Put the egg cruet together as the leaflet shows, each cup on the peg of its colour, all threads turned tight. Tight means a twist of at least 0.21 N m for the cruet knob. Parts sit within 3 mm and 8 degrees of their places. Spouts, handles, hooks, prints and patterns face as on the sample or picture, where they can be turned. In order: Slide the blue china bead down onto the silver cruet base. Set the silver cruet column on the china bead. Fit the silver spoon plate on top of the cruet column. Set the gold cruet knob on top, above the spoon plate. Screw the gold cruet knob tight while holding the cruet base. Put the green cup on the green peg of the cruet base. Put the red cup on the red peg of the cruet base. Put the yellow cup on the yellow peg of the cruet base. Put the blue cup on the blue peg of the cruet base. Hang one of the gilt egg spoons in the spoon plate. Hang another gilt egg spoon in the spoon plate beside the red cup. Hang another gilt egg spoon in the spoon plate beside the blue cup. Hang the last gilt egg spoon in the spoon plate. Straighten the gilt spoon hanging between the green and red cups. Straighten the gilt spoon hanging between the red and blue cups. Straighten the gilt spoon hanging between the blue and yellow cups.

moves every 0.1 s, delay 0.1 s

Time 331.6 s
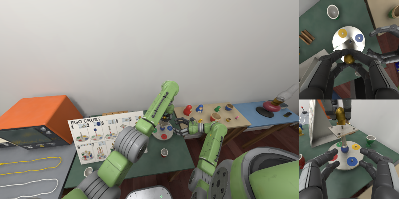C544 R549664350415541533536500593054t518465646i518535646m482534646r482466646e558645266 L526644353500600500592500461000t519506646i518493646m482495646r482508645e485595289

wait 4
R499499498 L498499498
hold
hold
R499499499
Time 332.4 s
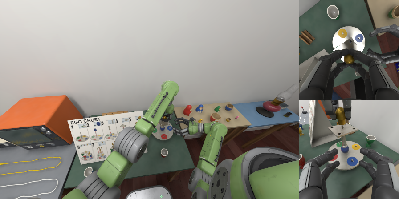C544 R548664350415541533536500593054t518465646i518535646m482534646r482466646e558645265 L526644353500600500592500461000t519506646i518493646m482495646r482508645e485595289

hold
R494503501 L498500499
R486510504 L497502499
R480516506 L496504499
R477521507 L497505499
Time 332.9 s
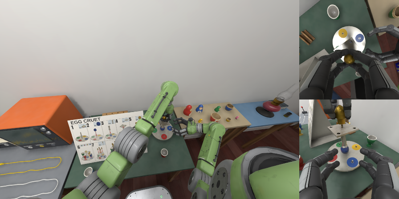C544 R546666351415541533536500593054t518465646i518535646m482534646r482466646e557646265 L526644353500600500592500461000t519506646i518493646m482495646r482508645e484595289

R481522506 L498504499
R489519502 L499504498
R496512500 L499502498
hold
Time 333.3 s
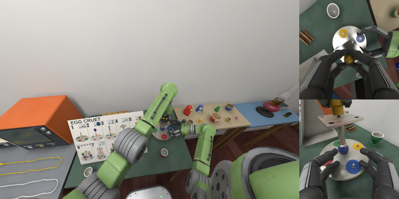C544 R539675353415541533536500593054t518465646i518535646m482534646r482466646e555648264 L525647353500600500592500461000t520506646i518493646m482495646r482508645e484597289

R499504498m500502501r500500501
hold
hold
Rm500503501 L499500499499511500500t499486493i500519490m500519489r500481490
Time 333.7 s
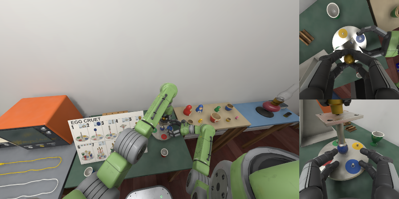C544 R539675354415540533536500593054t518465646i518535646m482533646r482464646e555648265 L525647354500600501592500461000t520506646i518493646m482495646r482508645e484597289

Rr500501501 L499500499500524500500t499485492i500521489m500520488r500480489
Rm500504501 L500499499500539500500r500479489
L500499499500550500500m500520489
Rm500505501e500500499 L500499499500555500500e502512503
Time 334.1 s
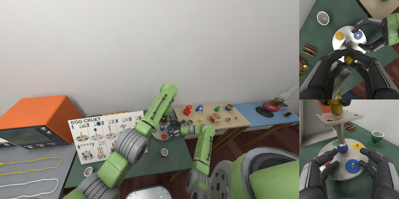C544 R539675354415540533536500593054t518465646i518535646m482533647r482464647e555648265 L525647354500600500568500427000t520505646i518493646m482496645r482507645e484598290

L499499499500556500500
L499499499500556500500
Rm500506500 L499499499499556500500
Rr500502500 L499499498499556500500
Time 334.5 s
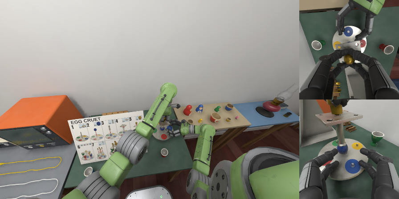C544 R539675354415540533536500593054t518465646i518535646m482533647r482464647e555647265 L525647354500600500494500400000t520504645i518493646m482495645r482507645e485603290

L499500499500556500500
Rr500503500 L499500499500556500500
L499499498500556500500
L499499499500556500500e501501502
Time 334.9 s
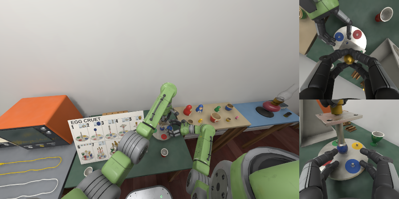C544 R539675354415540533536500593054t518465646i518535646m482536646r482464647e555647265 L525647354500600500423500436000t520504645i518493646m482495646r482507645e485605291

L499499499500556500500
L499499499500556500500e501499501
Rr500503500e499503499 L499499499500556500500e500496500
Rm500503501r500504500 L499499499500556500500
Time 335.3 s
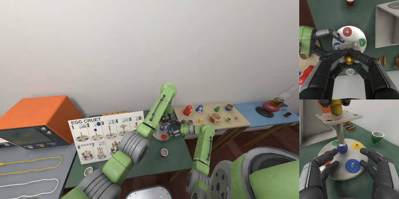C544 R539676354415540533536500593054t518465646i518535646m482536646r482464647e555648265 L525648354500600500401501513000t520504645i518493646m482495646r482507645e485607292

L499499499500556500500e501501500
L499499500501556500500e500500501
L499499500501556500500
Rm500502500e500501500 L499499499500556500500e500499500
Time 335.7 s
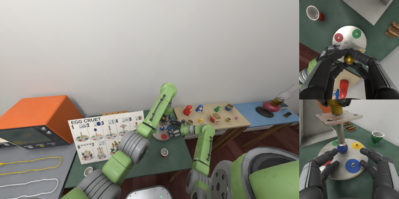C544 R539675354415540533537500593054t518465646i518535646m482537647r482465647e555648265 L525647354500600500442500581000t520504645i518493646m482495646r482507645e486606292

Rm500501500 L499499500500556500500e500497500
L499499500500556500500
Rm500500501 L499499499501556500500e500502501
Rm500499500e500500500 L499499499501556500500e500499499
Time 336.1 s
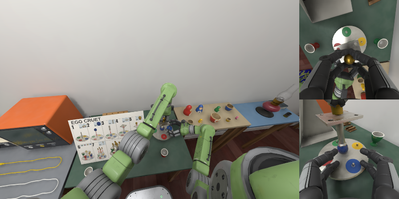C544 R539675354415540533537500593054t518465646i518535646m482537647r482465647e555648265 L525647354500600499520501598000t520504645i518493646m482496645r482507645e486607292

L499499499500556500500
Rm500499500 L500499499500556500500
L500500500500555500500
Rm500498500 L500499499500545499500
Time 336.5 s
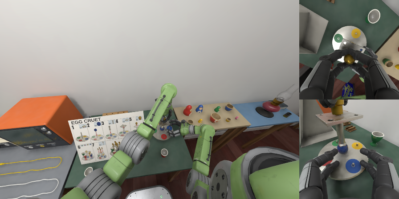C544 R539676354415540534537500593054t518465646i518535646m482537647r482465647e556648265 L525648354499600500585500553000t520504645i518493646m482496645r482507645e486608292

L500499499500532499500
Rm500497500 L500500499500517500500
L500499499500506500500
hold
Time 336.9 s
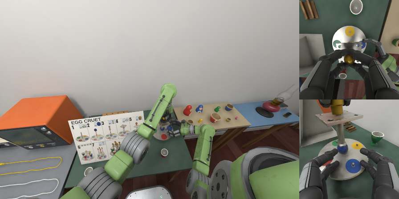C544 R539676354415540534537500593054t518465646i518535646m482537647r482465647e556648265 L525648354500600500599500516000t520504645i518493646m482496645r482507645e486610292

Rm500496499
Lr500480490
Rr500502499 Lt499493496i500514493m500512493r500487494
Rm500497500 Lt499505499i500500498m500498498r500500498
Rm500497500 L499500499t499513501i500490501m500488501r500510501
Lt499514501i500489501m500486501r500511501
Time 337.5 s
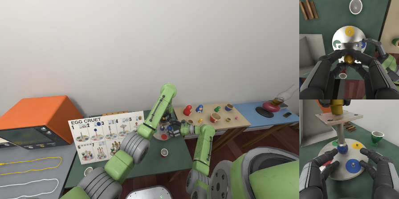C544 R539676354415540533537500593054t518465646i518535646m482535646r482465646e556648265 L525648354500600500599500516000t520506645i518492646m482495645r482508645e486610292

Rr500503500 L499499499500499500500t498513502i500488502m500486502r500512502
L499500499500497500500t499505501i500494501m500493501
L499500500500488500500t499500500i500498500m500499500r500502500
Rr500502500 L499500500500476500500t500498500i500501500m500501500r500499500
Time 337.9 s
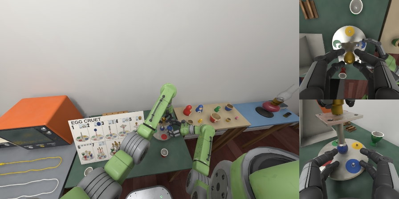C544 R539676354415540534537500593054t518465646i518535646m482535646r482465646e555648265 L525648354500600500598500517023t518520647i518481647m482481647r482519646e486610292

Rr500502501 L499499499500460500500
L499499499500448500500
L500499499500443500500
L500500499500443500500
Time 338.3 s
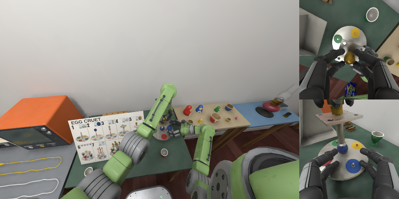C544 R539676354415540534537500593054t518465646i518535646m482535646r482465646e555648265 L525648354500600500576500565020t518518647i518482647m482482646r482518646e486607291

Rm500498501 L499500499500443500500
L499499500500442500500
L499500500500442500500
L499500500500442500500e500493500
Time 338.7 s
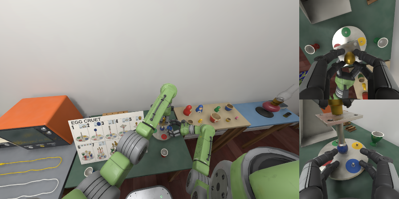C544 R539676354415540534537500593054t518465646i518535646m482534647r482465647e555648265 L525648354500600500501500600020t518518647i518482647m482482646r482518646e485603290

Rm500499500 L499500499500442500500
L500499499500442500500
L499499499500442500500
L499499500500442500500
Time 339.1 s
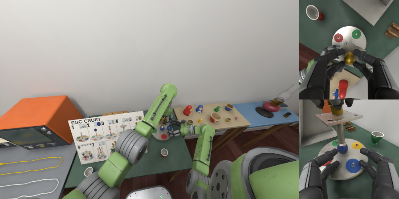C544 R539676354415540534537500593054t518465646i518535646m482534647r482465647e555648265 L525648354500600500426500567020t518518647i518482647m482482646r482518646e485599290

L499500500500442500500e500495499
Rm500500499 L500499499500442500500e501501500
L500500499500443500500e500502501
Rr500501500 L499499500500442500500e500499500
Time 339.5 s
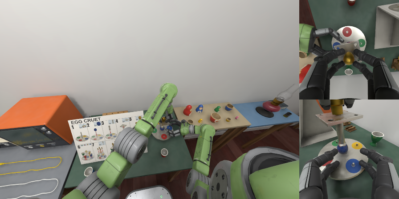C544 R539675354415540534537500593054t518465646i518535646m482534647r482465647e555648265 L525647354500600500401500488020t518518647i518482647m482482646r482518646e484596289

L499499500500442500500e500501500
L499499499500442500500e500500500
L499500499500442500500e500500499
L499500500500442500500e500500499
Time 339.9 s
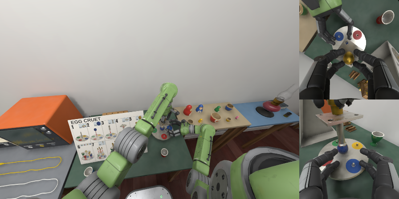C544 R539675354415540533536500593054t518465646i518535646m482535646r482466646e556648265 L525647354500600500443500418020t518518647i518482647m482482646r482518646e484596290

L499500499500442500500e500501500
Rr500500501 L500499499500442500500e500500499
Rm500500501 L500499499501442500500e500500499
L499500500501442500500e500501500
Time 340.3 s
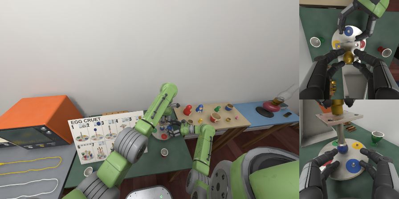C544 R539675354415540533537500593054t518465646i518535646m482535646r482466646e556648265 L525647354500600500524500403020t518518647i518482647m482482646r482518646e484596289

L499500500500442500500e500501500
Rr500499500 L499500499500444500500
L500499499500454500500e500495500
L500500499500466500500
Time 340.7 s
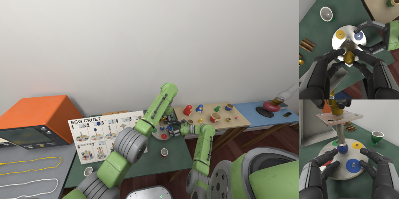C544 R539675354415540534537500593054t518465646i518535646m482535647r482466647e555648265 L525647354500600500588500453020t518518647i518482647m482482646r482518646e484595289

Re500500499 L499500500500481500500e500502501
hold
hold
hold
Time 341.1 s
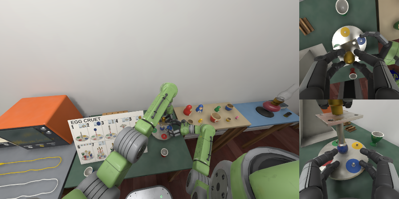C544 R539675354415540534537500593054t518465646i518535646m482535647r482466647e555648265 L525647354500600500599500483020t518518647i518482647m482482646r482518646e484595289

hold
hold
Rr500498501 L500500500
Rr500498500
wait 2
Rm500501499 L499499500t500495500i500505500m500505500r500496500
Rm500501500
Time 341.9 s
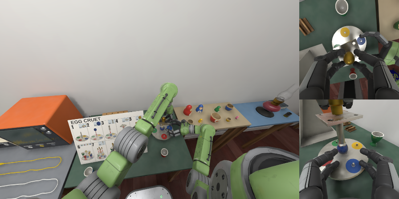C544 R539675354415540534537500593054t518465646i518535646m482534647r482465646e555648265 L525647354500600500599500483020t518518647i518482647m482482646r482518646e485595290

Rr500498501 Lt500495500i500505500m500505500r500496500
Rm500501500 L500499500500501500500t500495500i500505500m500505500r500496500
Lt500495500i500505500m500505500r500496500
Lt500495500i500505500m500501500r500496500
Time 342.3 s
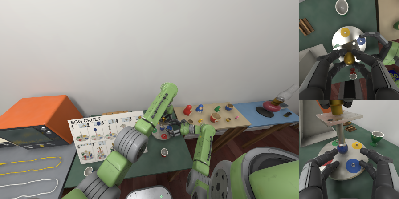C544 R539675354415540534537500593054t518465646i518535646m482535646r482465646e555648265 L525647354500600500598500482009t518512647i518487647m482487647r482514646e485595290

Lt500495500i500505500r500501500
Rm500502501 L499500499500503500500t500500499i500506500r500501500
Rr500497501 L499500499500513500500t500495497i500508496m500510496r500491496
L499500499500524499500t500490495i500514492m500517493r500484493
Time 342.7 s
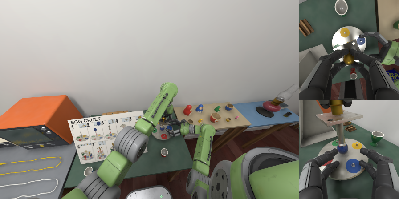C544 R539675354415540533537500593054t518465646i518535646m482535646r482465646e555648265 L526647354500600500598500480000t518508647i518492647m482487647r482514647e485595290

L500499499500539499500t500489495i500515491m500518492r500482492
L500499500500551500500m500515493
Re500500499 L500499500500557500500t500490495i500515492m500515493r500484493e502512503
L500499500500558500500t499489495i500517491m500517492r500482492
